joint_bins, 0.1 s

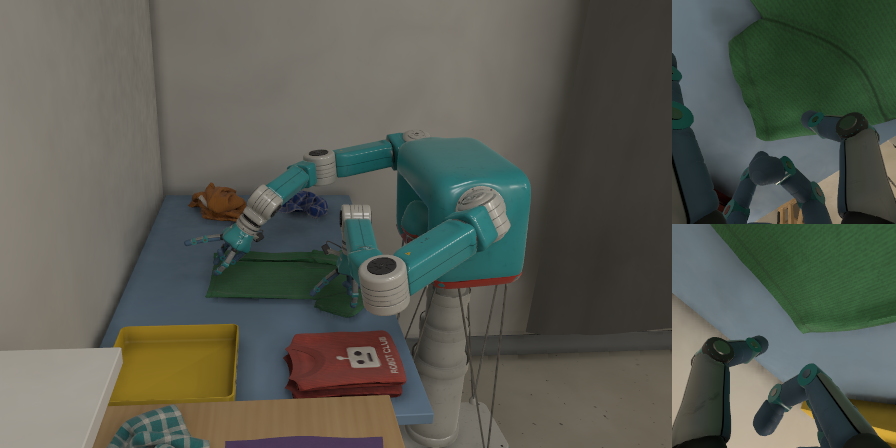R joints 89 9 -72 52 51 -70 -26, 652 33 81, 59 2 -81, -4 100 0, 43, tips 0 -28 123, -17 0 79, 0 28 124, -98 0 106. L joints 67 49 -64 132 -101 96 2, 317 155 43, -1 0 -100, -4 -100 0, 46, tips 0 30 123, 99 0 106, 0 -29 123, 17 0 79. Torso joints 355. Base. Camera 581 1445 786, -15 -91 -38, -99 15 4

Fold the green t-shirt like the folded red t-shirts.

127 126 129 122 131 128 125 87 128 128 128 128 128 128 128 128 128 128 128 128 127 128 127 128 127 128 128 93 128 128 128 128 128 128 128 128 128 128 128 128 128 128 128 128
